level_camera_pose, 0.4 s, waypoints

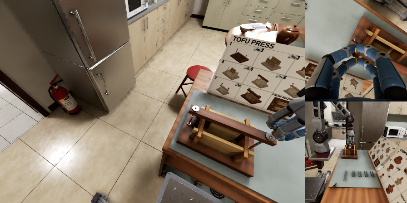R 372 340 164, 0 100 -1, -100 0 -3, 0, tips 18 -7 146, 18 7 146, -18 7 146, -18 -7 146. Base. Camera 534, 0 78 63, 100 0 0
R593585291500600499400500497000t500500500i500500500m500500500r500500500 B500500500

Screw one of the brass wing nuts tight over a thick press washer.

R593586291499600500400499497000t500520489i500470481m500470482r500529482
